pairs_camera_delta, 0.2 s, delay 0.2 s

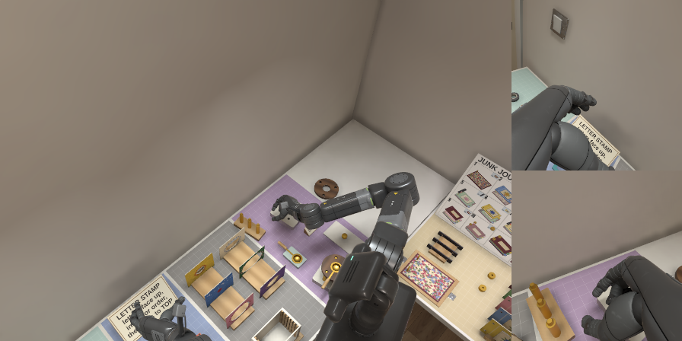R 71 163 1692, -57 49 66, 2 -79 61, 16, tips 15 25 124, 15 69 126, 6 44 74, -10 40 66, -21 39 59. L -253 350 1169, -7 -31 95, 99 -16 2, 96, tips 15 12 123, 21 -106 124, 4 -106 125, -13 -107 122, -28 -104 102. Base. Camera 2336, 1 -62 -78

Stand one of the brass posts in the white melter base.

R: position x=-39 y=+27 z=-17 rotation rx=+0.0 ry=-2.8 rz=+11.1 grip=-3 thumb thumb_x=+0 thumb_y=+2 thumb_z=+0 index index_x=+0 index_y=-2 index_z=+0 middle middle_x=+0 middle_y=+0 middle_z=+1 ring ring_x=+0 ring_y=+1 ring_z=+0 little little_x=+0 little_y=+0 little_z=+0 | L: position x=+0 y=+0 z=+0 rotation rx=+0.0 ry=+0.0 rz=+0.0 | base forward=+0 left=+0 turn_left=+0.0
